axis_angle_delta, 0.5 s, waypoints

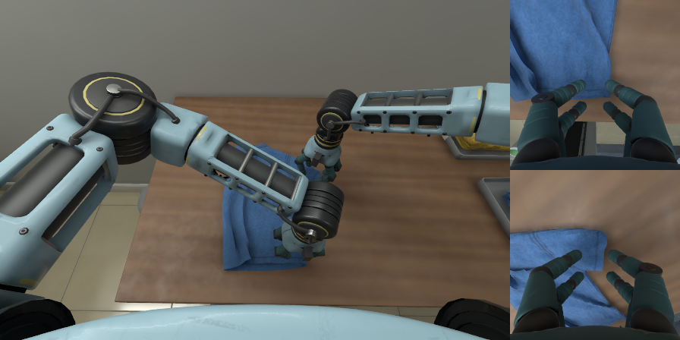R 465 -170 58, -1 -1 -100, -56 -83 2, 34, tips 19 -25 131, 19 25 131, -19 25 131, -19 -25 131. L 259 -96 59, 0 0 -100, 1 -100 0, 25, tips 19 21 131, 19 -21 131, -19 -21 131, -19 21 131. Base. Head 0 57. Camera 124 -2 604, 54 0 -84, 0 -100 0

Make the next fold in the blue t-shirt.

right position: 1.2 0.5 -4.2; rotation: 0.04 -0.12 -0.99 5.0; gripper: 3.4; thumb: 0.0 0.0 0.0; index: 0.0 -0.1 0.0; middle: 0.0 -0.1 0.0; ring: 0.0 0.1 0.0
left position: 0.0 -0.2 -4.1; rotation: -0.22 -0.42 0.88 0.9; gripper: 2.5; thumb: 0.0 0.0 0.0; index: 0.0 0.0 0.0; middle: 0.0 0.0 0.0; ring: 0.0 0.0 0.0
base: 0.0 0.0 0.0
head: -0.1 0.0
